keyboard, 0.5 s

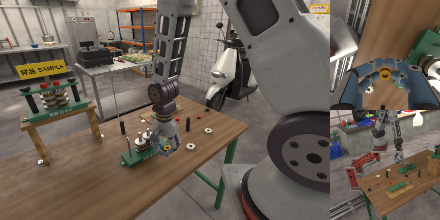R -7 449 480, 1 100 1, -91 0 42, 2, tips 19 -11 143, 18 7 141, -18 20 146, -18 -20 146. Base. Camera 516, -1 49 87, 100 2 0

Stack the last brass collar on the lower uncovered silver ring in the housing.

> a18 r43 w6 e6 x2 thumb 0 2 -1 index 0 -3 -2 middle 0 -4 -2 ring 0 3 -2
